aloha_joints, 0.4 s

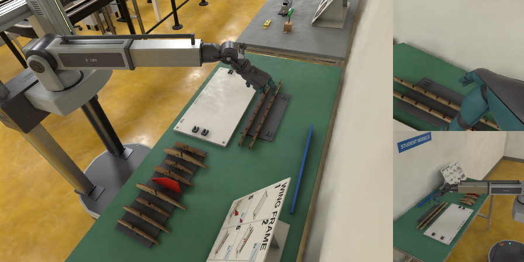R joints -19 87 244 -3 -46 32, 855 293 128, 4 30 -95, 99 -12 0, 93, tips 15 -10 122, 24 103 119, 6 105 123, -9 32 79, -18 32 71. Torso joints 714. Base. Camera 1014 -538 794, -36 57 -74, 90 41 -12
[-0.325, 1.519, 0.244, -0.056, -0.811, 0.566, 1.00, 0.015, -0.010, 0.122, 0.024, 0.103, 0.119, 0.006, 0.105, 0.123, -0.009, 0.032, 0.079, -0.018, 0.032, 0.071, 0.714, 0.000, 0.000, 0.000]

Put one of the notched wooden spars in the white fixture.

[-0.362, 1.507, 0.254, -0.070, -0.807, 0.549, 1.00, 0.015, -0.010, 0.122, 0.024, 0.103, 0.119, 0.005, 0.105, 0.123, -0.009, 0.031, 0.078, -0.018, 0.033, 0.071, 0.714, 0.000, 0.000, 0.000]
